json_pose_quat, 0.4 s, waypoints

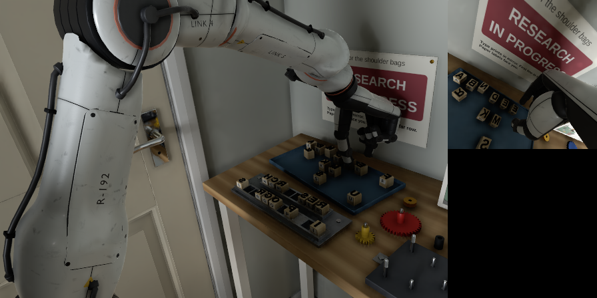R 679 -284 67, -3 1 -100, 74 -67 -3, 23, tips 21 35 176, 22 98 178, 9 62 106, -14 57 93, -30 56 84. Camera -93 -308 494, 80 39 -45, 36 -92 -15
{"arm": {"position": [0.679, -0.284, 0.067], "rotation": [0.012, -0.913, -0.408, 0.010], "gripper": 0.023, "thumb": [0.021, 0.035, 0.176], "index": [0.022, 0.098, 0.178], "middle": [0.009, 0.062, 0.106], "ring": [-0.014, 0.057, 0.093], "little": [-0.030, 0.056, 0.084]}}

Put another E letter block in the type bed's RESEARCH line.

{"arm": {"position": [0.690, -0.290, 0.059], "rotation": [0.001, -0.914, -0.406, 0.005], "gripper": 0.024, "thumb": [0.022, 0.034, 0.177], "little": [-0.031, 0.056, 0.083]}}
